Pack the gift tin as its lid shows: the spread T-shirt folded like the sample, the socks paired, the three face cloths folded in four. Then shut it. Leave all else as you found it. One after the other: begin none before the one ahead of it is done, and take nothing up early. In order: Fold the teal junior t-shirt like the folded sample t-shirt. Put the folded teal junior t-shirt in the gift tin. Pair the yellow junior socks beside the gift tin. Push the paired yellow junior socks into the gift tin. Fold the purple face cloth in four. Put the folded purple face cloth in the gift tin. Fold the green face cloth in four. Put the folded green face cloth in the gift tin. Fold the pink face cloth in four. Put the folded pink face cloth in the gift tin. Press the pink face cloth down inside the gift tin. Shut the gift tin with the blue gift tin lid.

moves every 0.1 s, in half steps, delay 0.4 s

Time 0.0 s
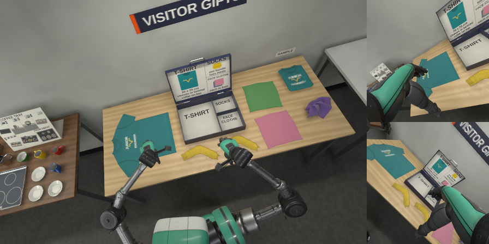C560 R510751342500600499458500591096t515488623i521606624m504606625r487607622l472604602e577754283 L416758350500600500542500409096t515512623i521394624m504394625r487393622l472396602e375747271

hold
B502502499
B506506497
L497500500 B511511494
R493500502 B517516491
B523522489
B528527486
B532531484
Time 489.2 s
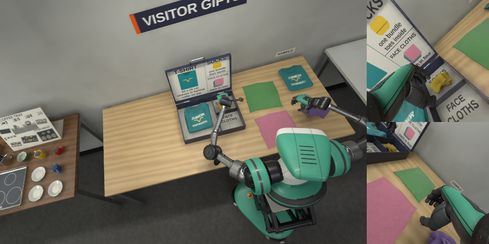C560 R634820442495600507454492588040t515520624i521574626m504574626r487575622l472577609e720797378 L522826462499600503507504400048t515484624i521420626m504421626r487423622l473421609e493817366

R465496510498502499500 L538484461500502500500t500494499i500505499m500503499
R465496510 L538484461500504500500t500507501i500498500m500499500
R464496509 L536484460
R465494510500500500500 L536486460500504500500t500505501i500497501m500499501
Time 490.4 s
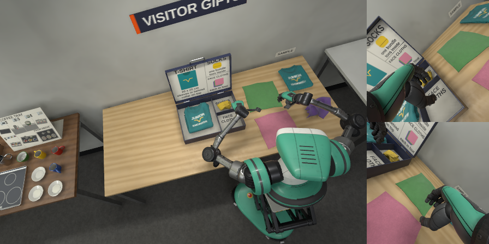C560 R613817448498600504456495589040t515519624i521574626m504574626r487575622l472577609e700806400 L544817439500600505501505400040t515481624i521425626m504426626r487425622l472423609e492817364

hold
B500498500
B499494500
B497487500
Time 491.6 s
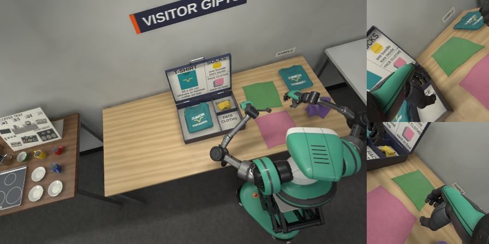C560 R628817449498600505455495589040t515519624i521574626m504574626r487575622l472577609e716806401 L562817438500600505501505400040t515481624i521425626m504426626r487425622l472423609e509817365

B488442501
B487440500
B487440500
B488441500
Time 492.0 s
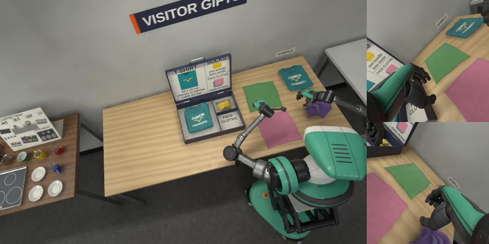C560 R651817448498600505455495589040t515519624i521574626m504574626r487575622l472577609e738806401 L584817437499600505501505400040t515481624i521425626m504426626r487425622l472423609e531817364

B488442501
B488444501
B488447500
B489452500
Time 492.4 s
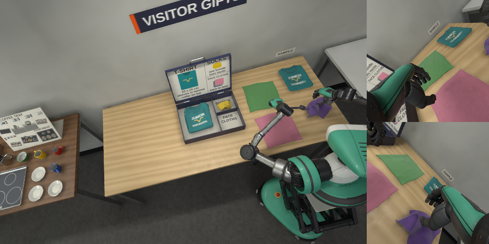C560 R677817449497600505455495589040t515519624i521574626m504574626r487575622l472577609e764806402 L610817438499600505501505400040t515481624i521425626m504426626r487425622l472423609e557817365

B491456500
B492461500
B493467500
L498500499 B494474501
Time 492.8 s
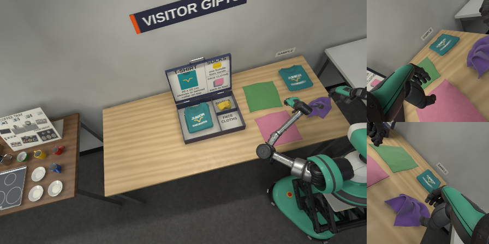C560 R700817449497600505455495589040t515519624i521574626m504574626r487575622l472577609e787806402 L633817438499600505501505400040t515481624i521425626m504426626r487425622l472423609e580817364

B496480501
B497487500
hold
hold
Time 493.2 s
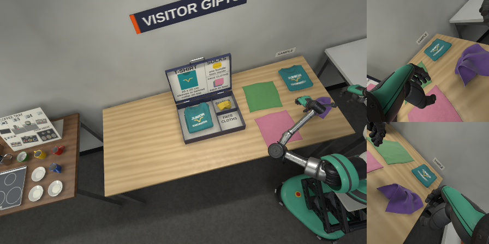C560 R714817449497600505455495589040t515519624i521574626m504574626r487575622l472577609e801806402 L648817438499600505501505400040t515481624i521425626m504426626r487425622l472423609e594817365

hold
hold
hold
L506502502t500497500i500503500m500503500r500503500l500502500
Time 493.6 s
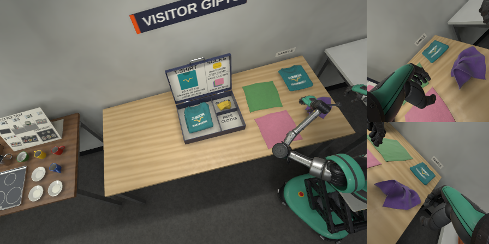C560 R718817449497600505455495589040t515519624i521574626m504574626r487575622l472577609e805806402 L651817438499600505501505400040t515481624i521425626m504426626r487425622l472423609e598817365

L509508508497498500500t500496500m500501500r500504500l500504500
L513514513496496499500t501486498i500507499m500504499
L518516515493496499500t500498500i500502500m500501500
L520520517493494499500t500491498i500506499m500504499
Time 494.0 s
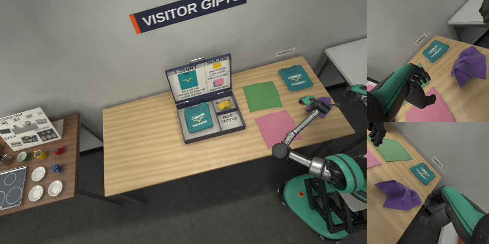C560 R718817449497600505455495589040t515519624i521574626m504574626r487575622l472577609e805806402 L651817438499600505501505400039t515480624i521426626m504426626r487426622l472424609e598817365

L523524516493494499500t499505501i500499500m500501500
L521526515493494499500
L521526515493494499500
L521526512493494499500
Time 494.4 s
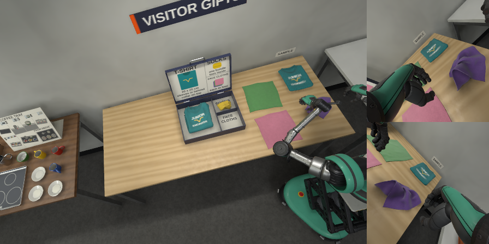C560 R717817449498600505455495589040t515519624i521574626m504574626r487575622l472577609e805806402 L654821441500600500504500400027t515472624i521431625m504429625r487429622l472427609e601817369

L519526511493494499500
L518528510493494499500
L516528508493496499500
L515528507493494499500
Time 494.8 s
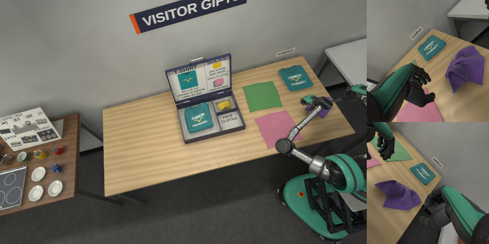C560 R717817449498600505455495589040t515519624i521574626m504574626r487575622l472577609e805806402 L659826444500600495509495401031t515476624i521430625m504430625r487429622l472427609e606819372

L515530504493494499500
L513532503491494498500
L513530503491494498500
L513530500493492499500
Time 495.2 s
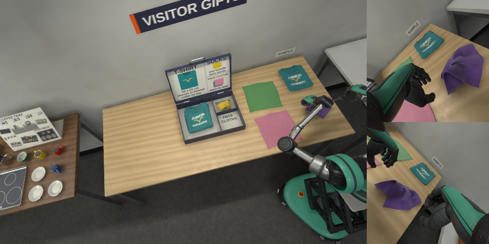C560 R717817449498600505455495589040t515519624i521574626m504574626r487575622l472577609e805806402 L662832445501599489513489401031t515476624i521430625m504430625r487429622l472427609e610820375

L513532497493492499500
L512534495491492498500
L511534493491492498500
L506534492494492498500
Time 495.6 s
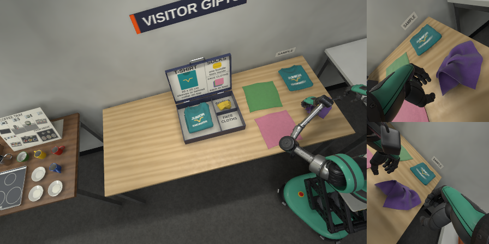C560 R717817449497600505455495589040t515519624i521574626m504574626r487575622l472577609e805806402 L665839446503599483518483403031t515476624i521430625m504430625r487429622l472427609e613823376

L505532491496494499500
L505532491
L505532491
L502528491
